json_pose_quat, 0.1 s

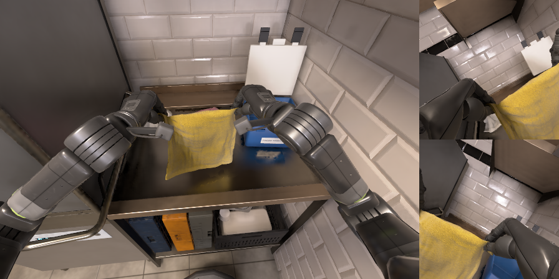R 480 -127 1162, 54 24 -81, 83 5 56, 0, tips 15 45 125, 23 54 127, 7 54 128, -12 47 121, -27 49 110. L 478 84 1162, 54 -24 -81, -83 4 -56, 0, tips 15 -41 125, 22 -52 126, 3 -50 126, -12 -47 122, -28 -49 109. Base. Head -6 46. Camera 72 -8 1476, 69 -7 -72, -10 -100 0
{"right": {"position": [0.480, -0.127, 1.162], "rotation": [0.128, 0.630, 0.712, 0.281], "gripper": 0.000, "thumb": [0.015, 0.045, 0.125], "index": [0.023, 0.054, 0.127], "middle": [0.007, 0.054, 0.128], "ring": [-0.012, 0.047, 0.121], "little": [-0.027, 0.049, 0.110]}, "left": {"position": [0.478, 0.084, 1.162], "rotation": [0.128, -0.632, 0.710, -0.282], "gripper": 0.000, "thumb": [0.015, -0.041, 0.125], "index": [0.022, -0.052, 0.126], "middle": [0.003, -0.050, 0.126], "ring": [-0.012, -0.047, 0.122], "little": [-0.028, -0.049, 0.109]}, "base": [0.000, 0.000, 0.000], "head": [-0.098, 0.798]}

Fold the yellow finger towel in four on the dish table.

{"right": {"position": [0.480, -0.127, 1.163], "thumb": [0.020, 0.085, 0.103], "index": [0.019, 0.030, 0.115], "middle": [0.005, 0.039, 0.119], "little": [-0.027, 0.050, 0.110]}, "left": {"position": [0.478, 0.084, 1.163], "rotation": [0.129, -0.632, 0.710, -0.281], "thumb": [0.020, -0.081, 0.104], "index": [0.018, -0.028, 0.115], "middle": [0.005, -0.040, 0.120], "ring": [-0.012, -0.048, 0.122]}, "head": [-0.097, 0.799]}
